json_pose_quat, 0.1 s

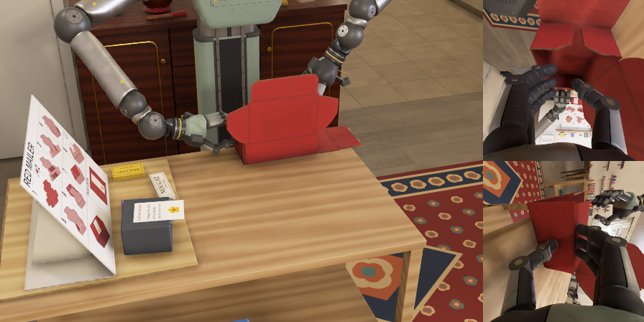R 474 -120 57, -1 96 -28, -2 28 96, 28, tips 0 -19 144, 23 28 147, 0 27 147, -23 27 147. L 460 91 123, 1 -58 -81, 100 2 0, 23, tips 0 22 144, 23 -19 146, 0 -19 146, -23 -19 146. Base. Camera 2059 -471 934, -84 20 -51, 24 97 -2
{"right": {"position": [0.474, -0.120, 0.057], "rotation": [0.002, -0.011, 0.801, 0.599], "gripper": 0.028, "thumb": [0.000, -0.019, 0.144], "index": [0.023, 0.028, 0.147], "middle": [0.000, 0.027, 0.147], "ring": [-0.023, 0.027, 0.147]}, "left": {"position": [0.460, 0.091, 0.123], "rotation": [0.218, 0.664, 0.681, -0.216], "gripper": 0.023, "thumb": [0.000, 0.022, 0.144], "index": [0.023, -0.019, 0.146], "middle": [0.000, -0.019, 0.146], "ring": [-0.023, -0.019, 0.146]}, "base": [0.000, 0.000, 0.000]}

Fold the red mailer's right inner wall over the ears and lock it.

{"right": {"position": [0.473, -0.121, 0.051], "rotation": [0.002, -0.010, 0.804, 0.594], "gripper": 0.013, "thumb": [0.000, -0.018, 0.144], "index": [0.023, 0.020, 0.146], "middle": [0.000, 0.020, 0.146], "ring": [-0.023, 0.020, 0.146]}, "left": {"position": [0.467, 0.060, 0.124], "rotation": [0.184, 0.674, 0.692, -0.182], "gripper": 0.027, "thumb": [0.000, 0.024, 0.145], "index": [0.023, -0.022, 0.147], "middle": [0.000, -0.022, 0.147], "ring": [-0.023, -0.021, 0.147]}}
